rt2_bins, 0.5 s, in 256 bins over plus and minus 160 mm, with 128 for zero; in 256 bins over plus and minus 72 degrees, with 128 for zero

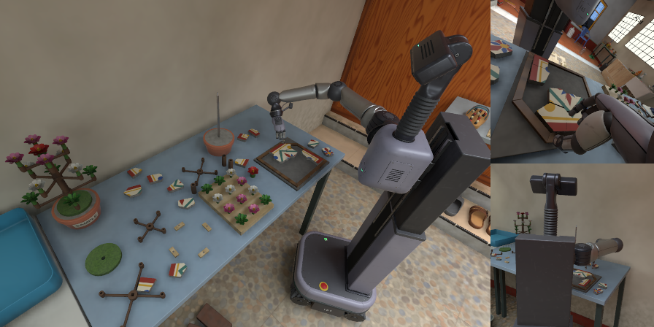R 458 -258 64, -15 -6 -99, -37 93 0, 25, tips 13 13 105, 13 66 105, 6 36 61, -8 34 54. Base. Camera 406 793 867, 16 -70 -69, -96 -26 5

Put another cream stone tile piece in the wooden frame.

0 184 102 129 130 120 71 145 128 128 128 128 128 128 128 128 128 128 128 128 128 128 128
